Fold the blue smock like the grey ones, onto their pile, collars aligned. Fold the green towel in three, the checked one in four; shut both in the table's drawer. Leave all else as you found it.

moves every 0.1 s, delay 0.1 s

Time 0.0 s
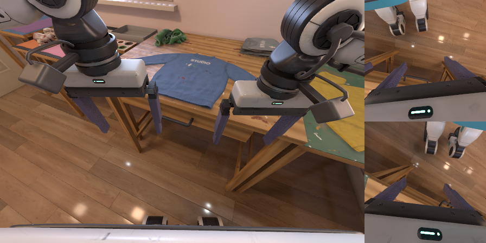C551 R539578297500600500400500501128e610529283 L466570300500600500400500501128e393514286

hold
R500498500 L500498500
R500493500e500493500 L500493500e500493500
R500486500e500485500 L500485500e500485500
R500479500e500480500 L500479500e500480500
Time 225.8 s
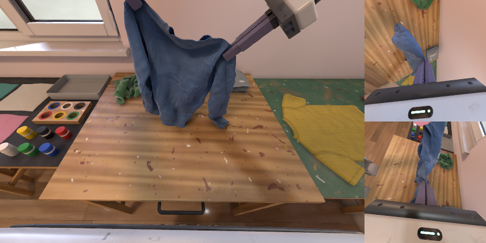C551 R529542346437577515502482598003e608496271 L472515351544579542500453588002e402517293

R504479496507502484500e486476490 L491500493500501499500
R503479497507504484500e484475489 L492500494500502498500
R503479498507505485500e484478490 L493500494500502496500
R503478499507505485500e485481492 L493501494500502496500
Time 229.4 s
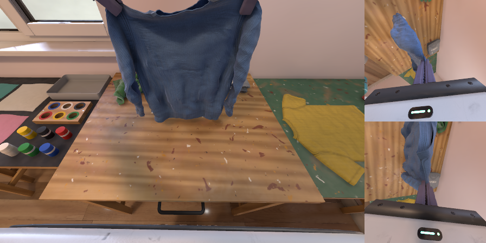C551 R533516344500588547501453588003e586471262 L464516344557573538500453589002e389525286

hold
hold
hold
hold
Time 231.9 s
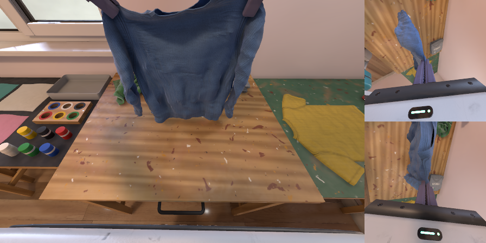C551 R533516337495591542501458591003e590472260 L464516337557574534500458591002e388525285

R500498469493498507500e520511497 L500498469493501500500
R500499467492497507500e518508494 L500499467492500500500
R499499466491497507500 L499499465492500500500
R499498465491497507500 L499498465492501500500e492493491
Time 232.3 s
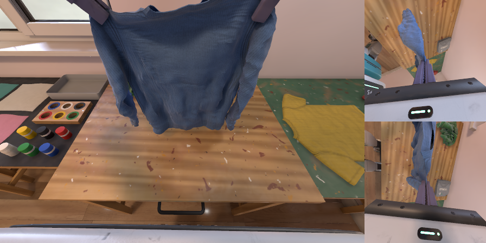C551 R533515323484593532501468595003e598475257 L463515324558577526500468595002e386524283

R499499465492497507500 L500499466492501501500e490490488
R500499465492498506500 L500500466492500501500e491492489
R500501466493498506500e517512496 L500501466493500500500e492497491
R499502467494499505500e518515497 L499502466494500500500
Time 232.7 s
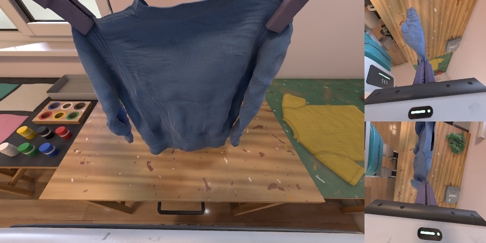C550 R532515308474594521501479598003e605479253 L463515308557580517500479598002e382520278

R500503467494499505500e516512494 L499503466494501500500
R500503466494499505500e515513494 L499503466494501500500
R500503466494499505500e516515496 L500503467494500500500
R500503466494499505500 L500503467495500500500
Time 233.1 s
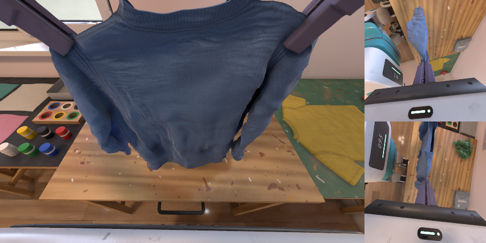C550 R532516293466593513501486599003e613485251 L463516294558581511500487599002e379520275

R500503467494499505500 L500503467495501500500
R500505469495500505500 L499505469494501500500
R500509477496500503500e511516499 L499509477495500500500
R500514486497499501500 L500514486
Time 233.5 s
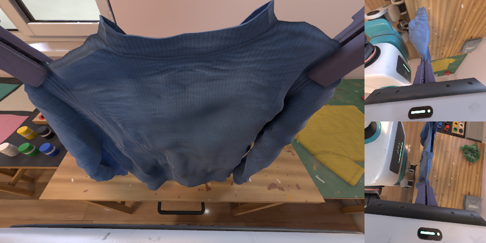C550 R532519280460591506501493600003e619491247 L463519280558582505501494600002e376521271

R500521498498499499500 L500521498
R500525508500500497500 L500526508
R500527515501500496500 L500527515
R500526519501500496500 L500526519501500500500e494513492
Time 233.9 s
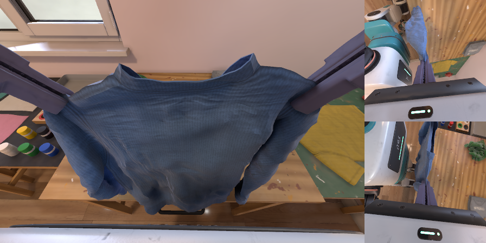C550 R532528280462592505500495600003e622495249 L463528280558582504501495600002e373525267

R500524521501501496500 L500524521e496511494
R500523523501501496500 L500523522501500501500e496511496
R500523523501500495500 L500523524
R500522524501500495500e492497513 L500522524501500500500
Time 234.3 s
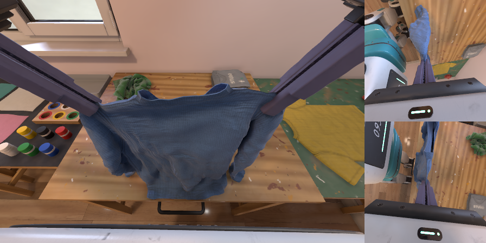C550 R532538289468595506500494600003e620496254 L463539289557582504501494600002e371531265

R500522524501501496500e492497513 L500522524
R500522523501501496500e492499513 L500522524e502514503
R500522524501500497500e492501514 L500522524501500500500e504515505
R500522524500500497500 L500521524
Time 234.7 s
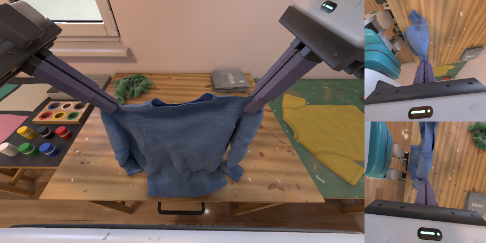C550 R532549299474596507500493600003e616495260 L463549300558582505501494600002e371536265

R501521524500500497500 L500521524
R500521524500500497500 L500522524
R500521525500501498500 L500521525
R500521525501501498500 L500521525
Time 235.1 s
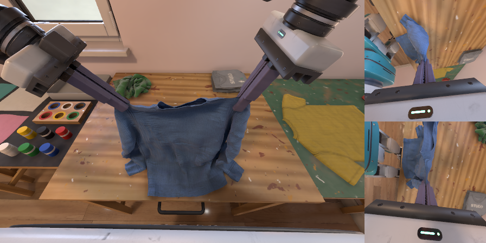C550 R532558310479597506500494600003e612497267 L463558311558582505501493600002e373541268

R501521524501500497500 L501521525
R500522524500500497500e487502514 L501521524
R500522524500500497500 L500521524
R500521525501500497500 L500521525
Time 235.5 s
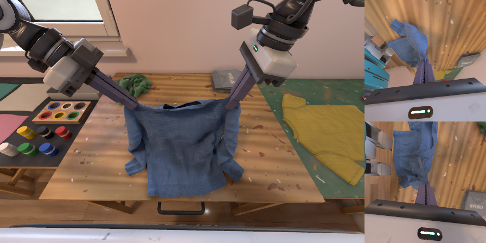C551 R532568321483598506500494600003e607498274 L464567321558582505501493600002e376545271

R500521524 L500521525
R500521524501501498500 L500521524
R500521524 L500522524
R501521524501500498500 L500522524
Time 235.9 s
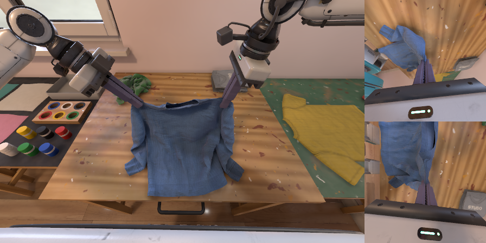C551 R532577332486599507500493600003e602502281 L464577332558582505501493600002e380550275

R501522524 L500521524501499500500
R500522524501500499500 L500521524e509504508
R500522524501500498500 L500522524
R500522524 L500521525
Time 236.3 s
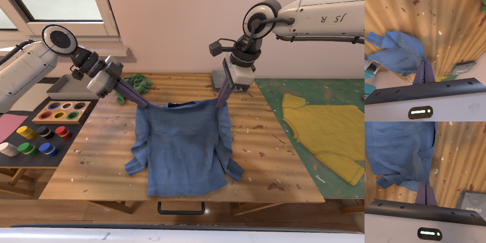C551 R532587342488599507500492600003e596507287 L464587343558581505501493600002e384553279

R500522525501500499500 L500522525501500500500
R500521525501501499500 L501522524
R500521524 L500522524502499501500
R500522524502500499500 L500521525
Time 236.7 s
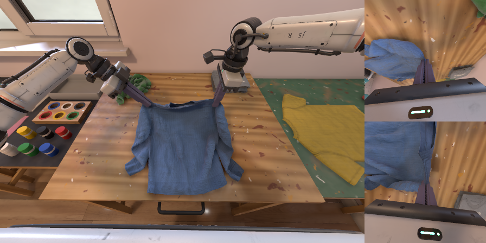C551 R532596353490599508500492600003e590513293 L464596353558581506501492600002e390556283

R501522525503500499500e484512509 L500521525503500500500
R501521525504500499500 L501521525504500500500
R500520525505500500500 L500521525505499500500
R500521525505500500500 L500521525505499500500
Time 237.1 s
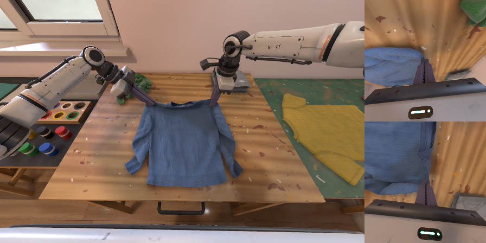C551 R532606364492599512500488599003e583519297 L464606364558581509501488599002e398558288

R500520524504500500500 L500519525504500500500
R500517523504500500500 L500517523504500500500
R500513520505500500500 L500513520505499500500
R500510516505500500500 L500510516504499501500
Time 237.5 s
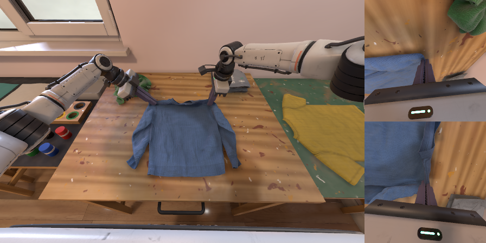C551 R532614374491598518500482598003e577527300 L464614375558580514501482598002e406560292

R500507512 L500507513503500501500
R500506509502500500500 L501505509503500500500
R500503505502500500500 L500503505
hold
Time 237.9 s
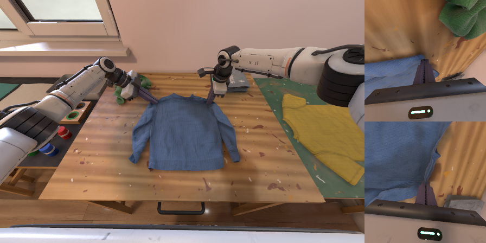C551 R532617379491597522500478598003e574531301 L464617379558580518501478597002e410560294

hold
hold
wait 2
R500499502500500500510 L500500501500500500505
R500499503501500500512 L500500503501500500512
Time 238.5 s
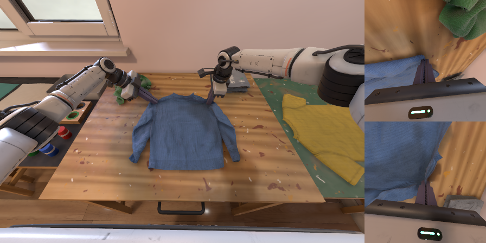C550 R532617379491597523500477597003e574531301 L464617380558580518501477597002e410561294

R500499503 L500499504502500500500
R501499504502500500524 L500499504502500500516
R501498505503500500500 L499499505502500500500
R501496505503500500506 L499497505502500500506
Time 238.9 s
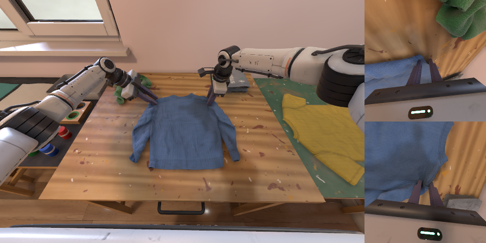C550 R532617380491597524500476597027e574531301 L464617381558579520501475597026e411560294

R502489504 L497490503502500500500
R502482502501500500503 L493482501502499500503
R502474499 L490474499e486489499
R503472496500501500500 L489471497500501501500e488484500
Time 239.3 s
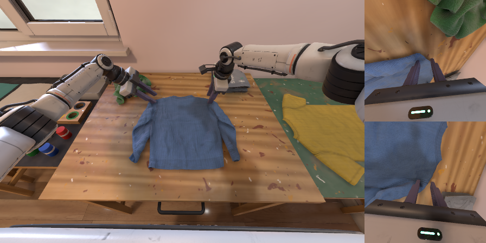C551 R533612382491596527500473596036e575528300 L462612382558579522500472596035e409559293

R506476492499506500500 L490477494501504505500
R508484486497510501500 L491485492502508510500
R509489482496513501500 L492489490502510512500
R511491481496514501500 L492491489503511513500
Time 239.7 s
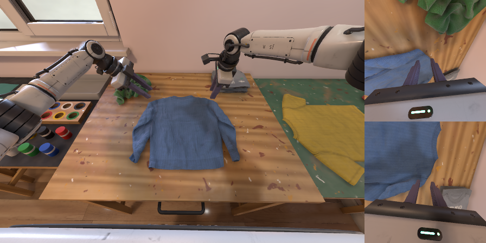C550 R536602379493596526508474596036e580521299 L458603380553582521508471595035e405553293

R510491481496515501500 L491493488503511514500
R510491480495515501500 L491492489503511514500
R511491480495515501500 L492492489503512514500
R511491480496514501500 L493492489503511514500
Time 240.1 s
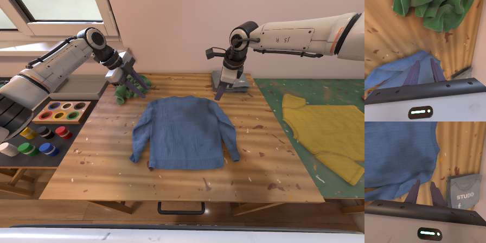C550 R540598370497598522530480593036e585515296 L454599375538591517530470591035e403549294

R510491481496514501500 L492492488503511514500
R510491480495515501500e508488492 L492492488503511514500
R510491481495515501500e508488492 L492492489503511513500
R510492481496514501500e510491492 L492492489503511513500
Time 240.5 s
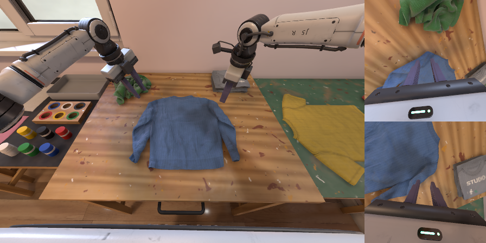C550 R545594361499599516550487585036e589510292 L451595370520596517550475583035e402544294

R509492482496513501500e510493492 L493492490503510513500
R508493484496512501500e508494493 L494494491502509512500
R507495488497509501500e506494494 L494495493502507509500
R505496492498506501500 L496496495501505506500
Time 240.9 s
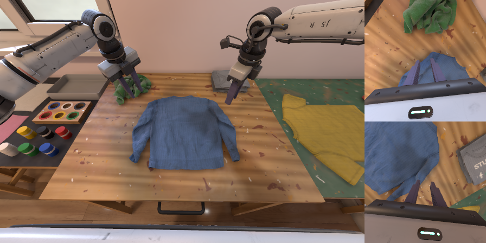C550 R549591354500599510567492574036e594507289 L447592366504598519567483572035e400541294

R502498495499503500500 L498498497500503503500
L500500499
hold
hold
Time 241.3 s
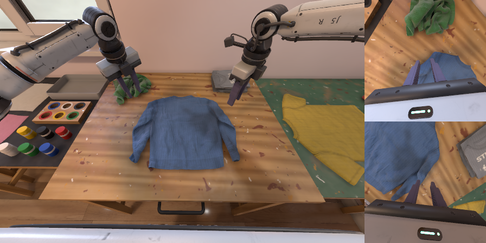C551 R550590351500600509571494570036e595505287 L446591364500598521571486569035e400540293

R496500497499502500500 L501501501500501500500
R491500493499504500500 L502501501501503501500
R486500489499506500500 L502502502501505501500
R482501485499507501500 L502502503501506501503
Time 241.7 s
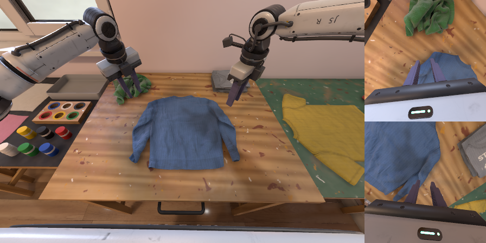C551 R548590350500600508573494568036e594505288 L447591365500598521573486567035e400540294

R476502481499509501500 L503502504501508502500
R471501477499511501497 L504503504502510503504
R469501475499513500500 L504503504503511503500
R468501474498513501500 L505503504502511503500
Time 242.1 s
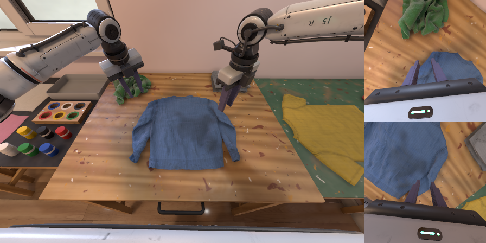C551 R537590340501600507583496555036e589501288 L448592366499597524582487556039e401541294

R467502474498513501500 L504503505502511503500
R467501474498514501500e479489503 L504504505502511503503
R467501473498514501500 L504504505502511503500
R468502473498513501500 L505503505502511502500
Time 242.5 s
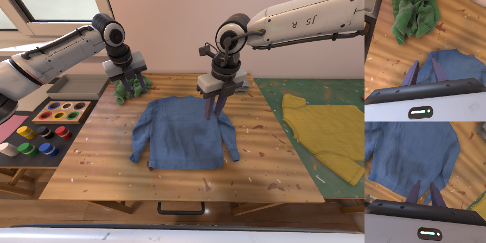C551 R522591329501600504593498537033e581497289 L450594369499596526591490541042e402541295

R467502474498513501500 L505503505502511502500
R467501474498513501497 L504503505502512503503
R467502474498514501500 L504504505502512503500
R467504476498513501500 L504505505503511503500
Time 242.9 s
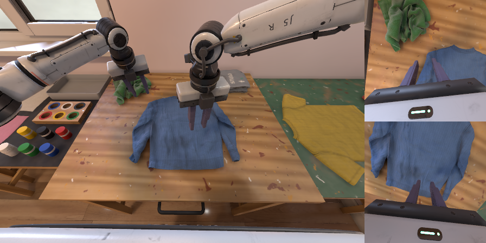C551 R508592317500600501598499518033e570494290 L452595371500596529597493524045e403542295

R466508478499509501500 L505507506502509503500
R466511481500505500500 L506510506501507502500e504499502
R466514483500504500500e465503502 L507512507502506501500e505501502
R465515484499503501500e465504501 L506512507502506502500
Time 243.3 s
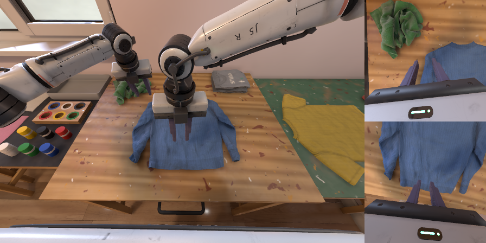C550 R495595309501600500600499506030e560494291 L454598373500595531599496512045e404542296

R465516484499503501500e465507501 L506513506501506502500
R466517485500503500500e466510500 L507513507501505502500
R471518487501503500500 L506514506502505502500
R477521490 L504515505501504501500
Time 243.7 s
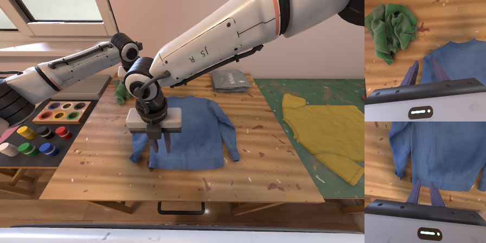C551 R480602302501600499600499501030e544497291 L457604376500594533600499503045e407544297

R486523494500501501500e487518505 L503515504
R494522498e497522509 L502515504
R498518499e501518508 L500513502
R499513500e500514506 L500509501501500500500
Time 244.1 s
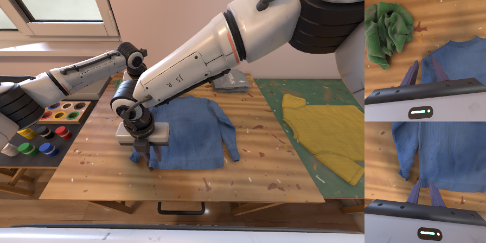C551 R473611298500600499600500499030e537504293 L458611378501594534600499500045e410547297

R499507500
L500501500
hold
hold
R500502500 L500503500
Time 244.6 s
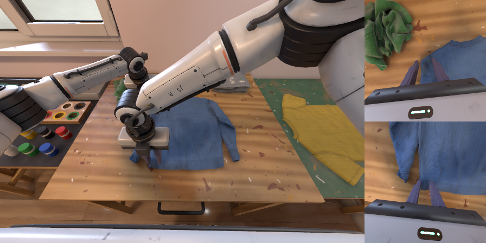C550 R473615298500600500600500499030e537508295 L458613378501594535600499500045e410548297

R500507500 L501508501
R499510500 L501510500
R499511500 L501508500
R499509500 L501504499
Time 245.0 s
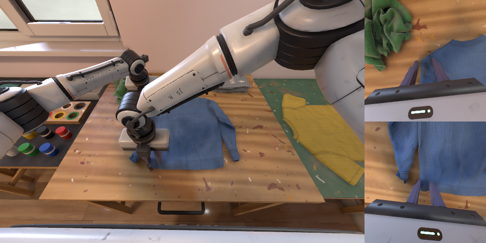C551 R472618298500600500600500499030e536510295 L458616378501594534600499500045e410549297

R500505500
R500503500 L500500500
L500501501
R500503500 L500502501
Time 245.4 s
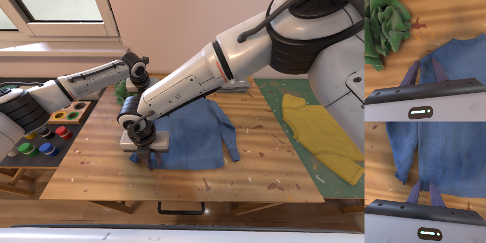C550 R472620299500600500600500499030e535511295 L459617378501594535600499500045e410550297

L500502501
L500502501
L500502501
R500502500 L500502501
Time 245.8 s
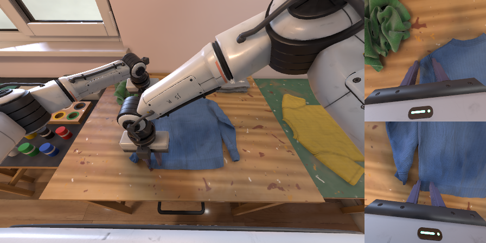C550 R472620299500600500600500499030e535511295 L459618379501594535600499500045e411550297

L500502501
R500503500500500500497 L500502501500500500496
R501503500 L501501500
R502502500500500500504 L502501500500500500491
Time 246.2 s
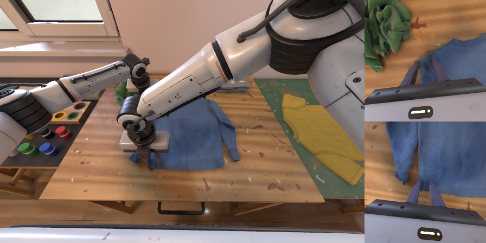C550 R472620298500600500600500499030e535511295 L459618379501594535600499500045e411550297

R502502500 L503501500
R502503500500500501497 L503501501500500500495
L502501501
R503503500500500500497 L502502501500500500496
